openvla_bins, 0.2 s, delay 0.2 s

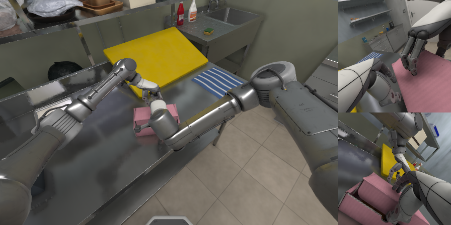R -61 19 698, -5 40 92, -14 -91 39, 61, tips 12 13 134, 26 89 135, 7 90 135, -11 43 71. L -78 -44 781, 10 79 61, -98 17 -5, 16, tips 15 -28 134, 16 -74 135, 7 -47 80, -10 -43 71. Base. Head 0 49. Camera 1478, 0 -66 -75

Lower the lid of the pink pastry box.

129 131 124 105 131 125 166 128 126 128 128 131 128 129 131 128 128 128 128 128 128 128 128 128 128 40 128 128 128 128 128 128 128 128 128 128 128 128 128 128 128 128 128
